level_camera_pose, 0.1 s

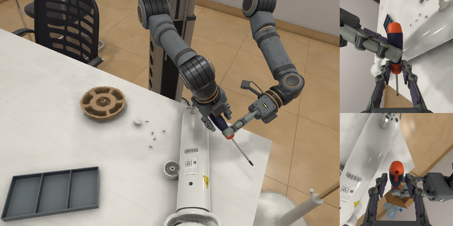R 195 519 448, 46 87 16, 76 -48 44, 47. L 228 538 423, -76 48 -43, 20 81 55, 27. Camera 683, 6 74 67, 100 -9 0
R549630362546587516576452544047 L557635356424548457520581555027

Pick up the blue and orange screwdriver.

R549629361554584499576452544047 L557634356424548456508574567000
